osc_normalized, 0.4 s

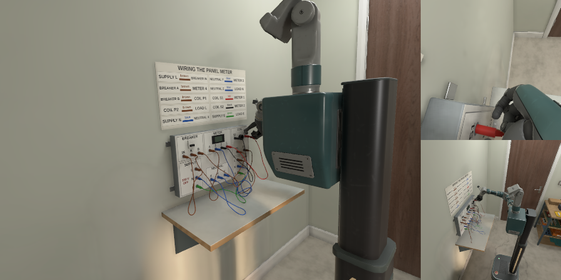R 598 -401 289, 62 43 -65, -5 -81 -58, 17, tips 17 24 107, 17 70 108, 6 44 71, -10 40 66, -22 40 56. Base. Camera -235 580 474, 76 -63 -15, -64 -76 -6

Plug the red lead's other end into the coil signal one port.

[-0.338, -0.024, 0.133, 0.000, 0.000, 0.000, 0.53, 0.001, 0.009, 0.003, 0.002, -0.007, 0.003, 0.000, 0.000, 0.022, 0.000, 0.000, 0.000, 0.005, -0.001, 0.015, 0.000, 0.000, 0.000]
